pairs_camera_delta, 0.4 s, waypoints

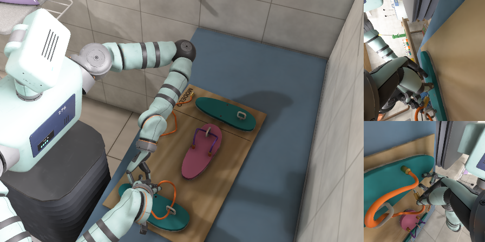R -75 201 1124, 65 3 76, -72 -29 63, 0, tips 14 35 106, 13 50 106, 5 37 57. L -121 208 1162, 35 93 8, 88 -36 32, 10, tips 13 -24 104, 13 -55 106, 5 -36 63. Base. Camera 1874, 3 -63 -78

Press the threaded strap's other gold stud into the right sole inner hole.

R: position x=-1 y=+1 z=-1 rotation rx=-1.0 ry=-0.6 rz=-3.7 thumb thumb_x=-1 thumb_y=+14 thumb_z=-4 index index_x=+2 index_y=-12 index_z=-4 middle middle_x=+0 middle_y=+0 middle_z=+0 | L: position x=+0 y=+0 z=+0 grip=-1 thumb thumb_x=+0 thumb_y=+0 thumb_z=+0 index index_x=+0 index_y=+1 index_z=-1 middle middle_x=+0 middle_y=+0 middle_z=+0
